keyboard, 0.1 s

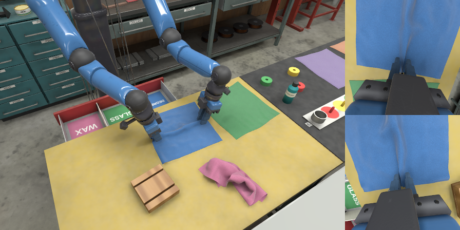R -61 728 566, 24 96 11, 42 0 -91, 17. L 130 728 656, -23 97 -11, -42 0 91, 18. Base. Camera 1564, 0 73 68, 100 0 0

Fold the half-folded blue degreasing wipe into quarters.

R> x9 L> a1 x9
